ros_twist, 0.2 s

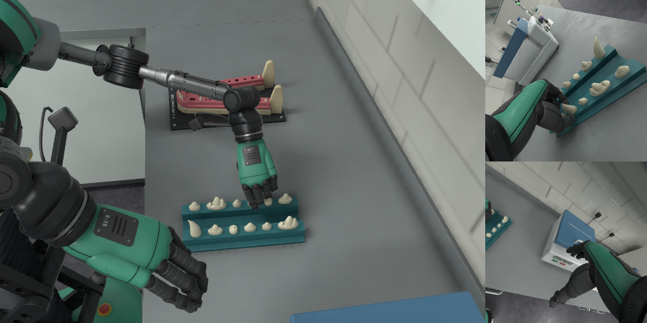R 427 -278 323, 0 0 -100, 100 0 0, 96, tips 15 -12 123, 21 106 124, 4 106 125, -13 107 122, -28 104 102. L 558 82 51, 17 3 -98, -16 99 0, 12, tips 16 -28 124, 16 -66 125, 6 -44 74, -10 -40 66, -21 -39 60. Camera 537 -549 800, -1 70 -71, 100 4 3

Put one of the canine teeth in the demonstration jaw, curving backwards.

right_twist: {linear: {x: 0.000, y: 0.000, z: 0.000}, angular: {x: 0.00, y: 0.00, z: 0.00}}
right_gripper: {position: 0.096}
right_thumb: {thumb_x: 0.000, thumb_y: 0.000, thumb_z: 0.000}
right_index: {index_x: 0.000, index_y: 0.000, index_z: 0.000}
right_middle: {middle_x: 0.000, middle_y: 0.000, middle_z: 0.000}
right_ring: {ring_x: 0.000, ring_y: 0.000, ring_z: 0.000}
right_little: {little_x: 0.000, little_y: 0.000, little_z: 0.000}
left_twist: {linear: {x: 0.000, y: 0.000, z: -0.013}, angular: {x: 0.00, y: 0.00, z: 0.00}}
left_gripper: {position: 0.012}
left_thumb: {thumb_x: 0.000, thumb_y: 0.000, thumb_z: 0.000}
left_index: {index_x: 0.000, index_y: 0.000, index_z: 0.000}
left_middle: {middle_x: 0.000, middle_y: 0.000, middle_z: 0.000}
left_ring: {ring_x: 0.000, ring_y: 0.000, ring_z: 0.000}
left_little: {little_x: 0.000, little_y: 0.000, little_z: 0.000}
